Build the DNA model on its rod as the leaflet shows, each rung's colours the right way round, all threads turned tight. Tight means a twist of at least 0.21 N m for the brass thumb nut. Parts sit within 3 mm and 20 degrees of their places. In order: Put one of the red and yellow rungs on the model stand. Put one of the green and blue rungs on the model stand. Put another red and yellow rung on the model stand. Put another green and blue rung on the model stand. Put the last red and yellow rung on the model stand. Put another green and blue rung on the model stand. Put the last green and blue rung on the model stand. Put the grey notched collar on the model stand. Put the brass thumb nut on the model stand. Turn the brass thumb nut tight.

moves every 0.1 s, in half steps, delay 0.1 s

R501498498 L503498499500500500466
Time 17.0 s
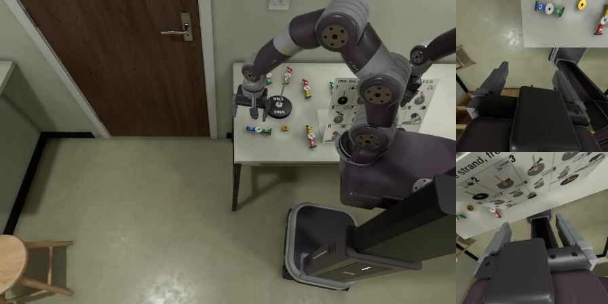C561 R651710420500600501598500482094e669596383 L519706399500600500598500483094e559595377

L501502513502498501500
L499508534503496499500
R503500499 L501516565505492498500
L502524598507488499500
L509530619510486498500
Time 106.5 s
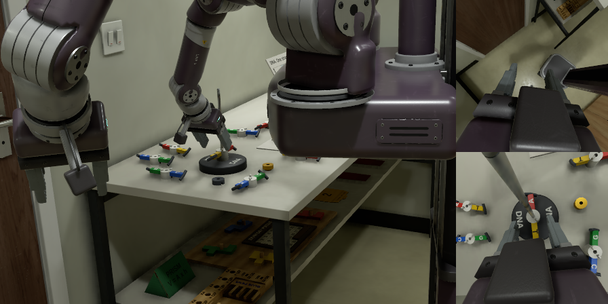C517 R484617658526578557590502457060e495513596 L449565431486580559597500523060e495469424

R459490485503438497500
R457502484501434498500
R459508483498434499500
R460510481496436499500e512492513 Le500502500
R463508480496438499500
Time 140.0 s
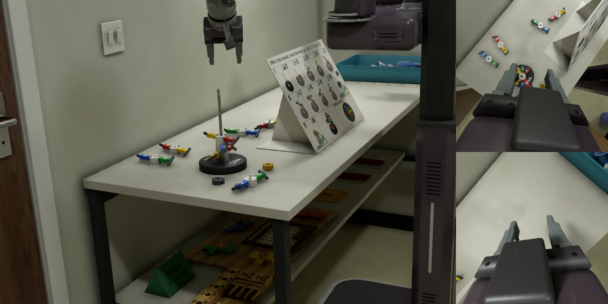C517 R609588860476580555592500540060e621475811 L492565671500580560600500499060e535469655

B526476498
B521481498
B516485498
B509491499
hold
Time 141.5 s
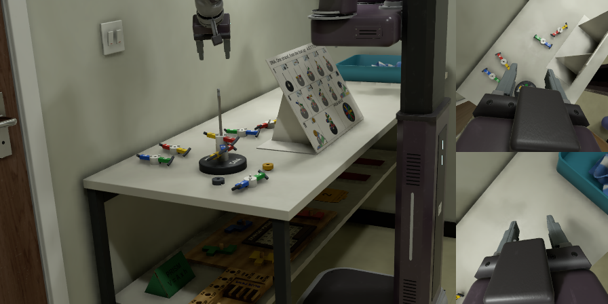C517 R605588876477580555592500539060e617475824 L487565687501580560600500499060e530469669

E547500
E577500
E606500
E631500
E650500
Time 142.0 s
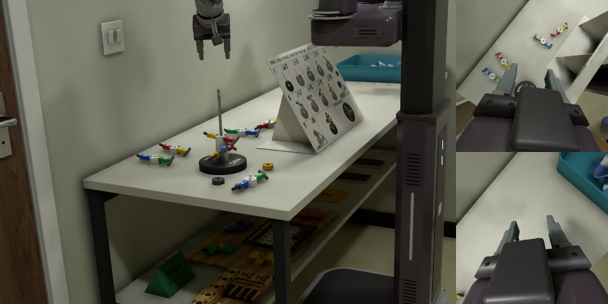C517 R605588876477580555592500539060e617475824 L487565687501580560600500499060e530469669

E662500
E669500
E668500
E659500
E644500
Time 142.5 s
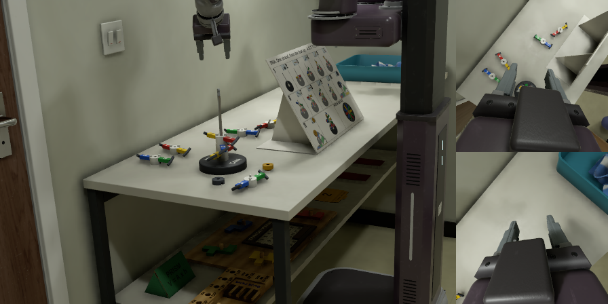C517 R605588876477580555592500539060e617475824 L487565687501580560600500499060e530469669

E623500
E597500
E567500
hold
hold
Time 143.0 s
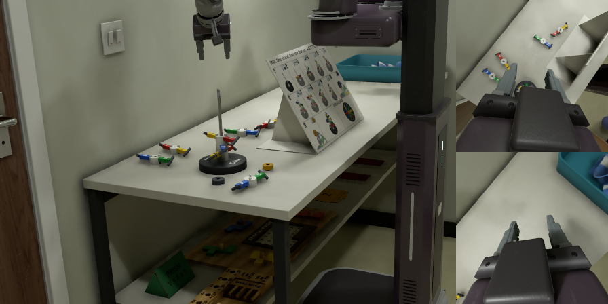C517 R605588876477580555592500539060e617475824 L487565687501580560600500499060e530469669

hold
hold
hold
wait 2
L504514517500506500500
L509532538501514498500
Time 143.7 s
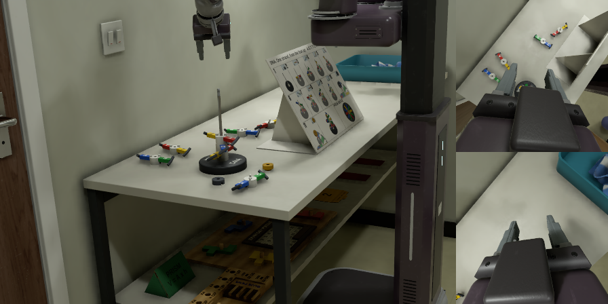C517 R605588876477580555592500539060e617475824 L487565687501580560600500499060e530469669

L518552565501522496500
L527566583501528496500
L535574594503532497500
L541576596503534497500
L544576593501534498500
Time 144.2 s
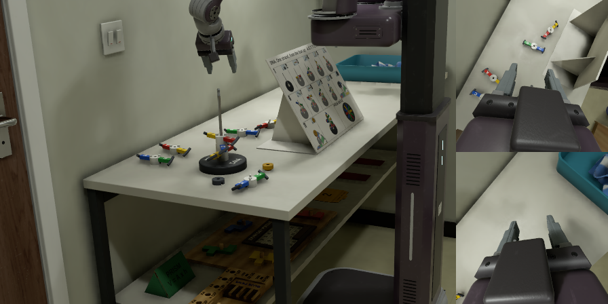C517 R605588876477580555592500539060e617475824 L493582708519578559596497474060e519480679

L546574592500532500500
Re499500502 L548574593501532503500e487562568
L549574591501532503500
L552572590501530503500
L552570590502528505500
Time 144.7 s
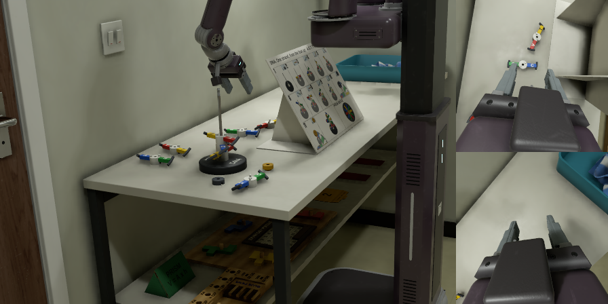C517 R605588876477580555592500539060e617475824 L506602733536578550584496445060e514497698

L553572586502528505500
L554570578502524505500
L547558558502516505500
L536544539502510505500
L524530522
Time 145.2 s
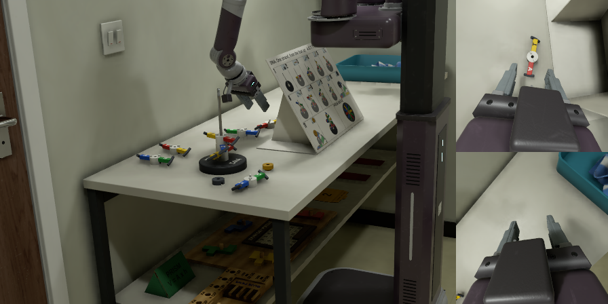C517 R605588876477580555592500539060e617475824 L519620753544580542570499429060e517512715

L513520511502502501500
L509512505
L505506504
hold
hold
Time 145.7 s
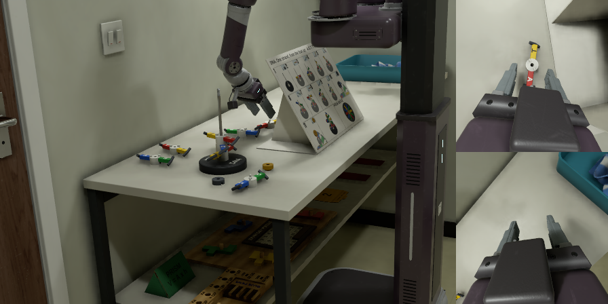C517 R605588876477580555592500539060e617475824 L522625756544579542569500427060e518515717

hold
hold
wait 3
L501500496
hold
hold
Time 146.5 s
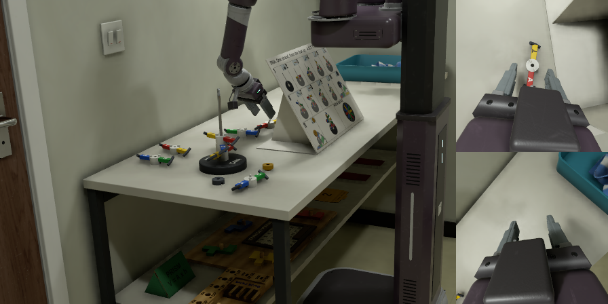C517 R605588876477580555592500539060e617475824 L522625756544580542569500427060e518515717

hold
L506514500500498500500
L512530502
L515536506500498500500
L515534510
L514526509
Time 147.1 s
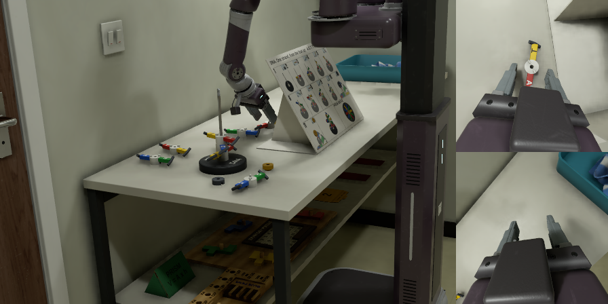C517 R605588876477580555592500539060e617475824 L524630757544580542570500428060e519520718

L511516506
Re499500502 L506508502e511510498
hold
L501498498
hold
